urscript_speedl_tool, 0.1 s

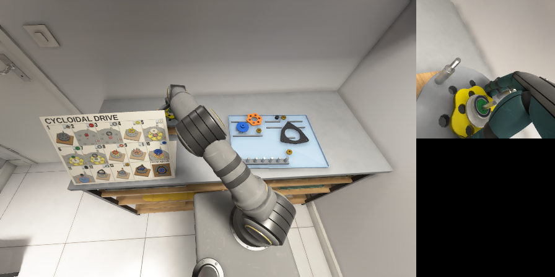R -174 603 559, 0 100 0, -47 0 88, 81, tips 13 -10 103, 20 90 104, 5 89 105. Base. Head -6 57. Camera 691, 0 83 55, 100 0 0

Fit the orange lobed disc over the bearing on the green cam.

speedl(in_tool([0.000, 0.000, 0.000, 0.00, 0.00, 0.00]), a=5)
rq_move(0)
set_thumb([0.000, 0.000, 0.000])
set_index([0.000, 0.000, 0.000])
set_middle([0.001, 0.015, 0.001])
set_base([0.000, 0.000, 0.00])
set_head([0.00, 0.00])
